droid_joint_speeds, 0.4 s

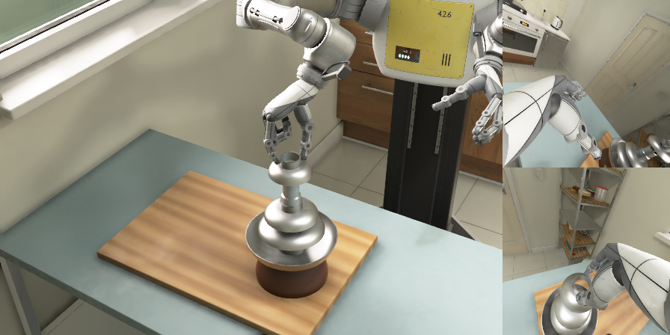R joints 98 42 -69 66 -120 91 -78, 798 -128 340, 27 20 -94, 59 -81 0, 22, tips 14 23 134, 17 75 135, 7 48 68, -11 47 60. L joints 59 59 -27 144 -145 105 -31, 555 154 347, 72 -57 -39, -59 -80 8, 104, tips 9 10 133, 25 -112 135, 7 -113 135, -11 -113 131. Torso joints 685. Base. Camera 1808 279 1086, -73 -36 -58, -41 91 -4

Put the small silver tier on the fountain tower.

[-0.15, 0.01, -0.06, 0.15, -0.07, -0.11, 0.18, 0.93, 0.000, 0.000, 0.000, 0.000, 0.000, 0.000, 0.000, 0.000, 0.000, 0.000, 0.000, 0.000, 0.00, 0.00, 0.00, 0.00, 0.00, 0.00, 0.00, 0.00, 0.000, 0.000, 0.000, 0.000, 0.000, 0.000, 0.000, 0.000, 0.000, 0.000, 0.000, 0.000, 0.000, 0.000, 0.000, 0.000]
